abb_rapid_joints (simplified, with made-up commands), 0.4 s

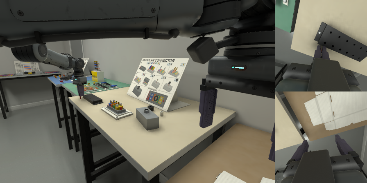R joints -21 -8 24 123 6 -101 -23, 268 -369 155, 0 0 -100, -14 -99 0, 94. L joints -4 2 53 84 -35 -82 -4, 274 533 33, 0 0 -100, 26 -97 0, 7. Torso joints 671. Base. Camera 17 -430 280, 59 76 -25, 79 -62 -2
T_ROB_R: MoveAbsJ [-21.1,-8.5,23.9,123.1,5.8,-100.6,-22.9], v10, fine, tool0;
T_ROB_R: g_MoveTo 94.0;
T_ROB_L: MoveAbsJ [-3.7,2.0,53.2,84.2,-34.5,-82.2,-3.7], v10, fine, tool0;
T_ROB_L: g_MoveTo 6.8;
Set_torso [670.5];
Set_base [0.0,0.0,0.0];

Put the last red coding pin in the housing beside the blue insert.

T_ROB_L: MoveAbsJ [-2.7,-0.4,55.4,88.7,-34.7,-86.2,-2.6], v60, fine, tool0;
T_ROB_L: g_MoveTo 0.4;
